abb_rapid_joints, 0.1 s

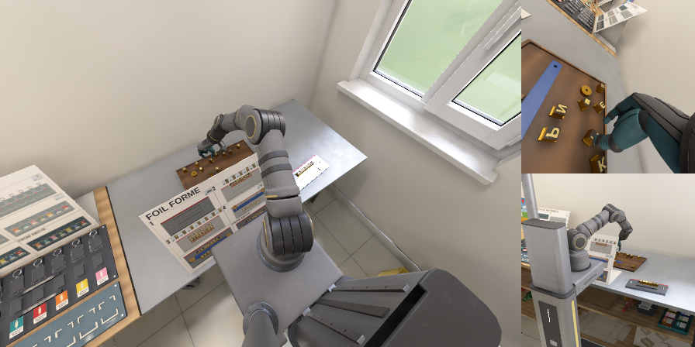R joints 26 62 26 75 21 37 -90, 589 18 62, 0 0 -100, 52 85 0, 13, tips 12 21 105, 13 57 106, 5 36 62. Torso joints 588. Base. Head -34 58. Camera -3 119 766, 44 -30 -84, -57 -82 0
MoveAbsJ [26.0,61.8,25.9,74.7,21.4,36.7,-90.4], vmax, fine, tool0;
g_MoveTo 13.2;
Set_thumb [12.4,20.9,104.8];
Set_index [13.1,57.0,105.6];
Set_middle [5.4,36.4,62.0];
Set_torso [587.8];
Set_base [0.0,0.0,0.0];
Set_head [-34.5,57.6];

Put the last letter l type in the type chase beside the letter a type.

MoveAbsJ [26.0,62.4,25.8,74.2,21.3,36.7,-90.5], vmax, fine, tool0;
Set_thumb [12.2,21.0,104.8];
Set_index [13.1,56.8,105.6];
Set_middle [5.3,36.4,62.0];
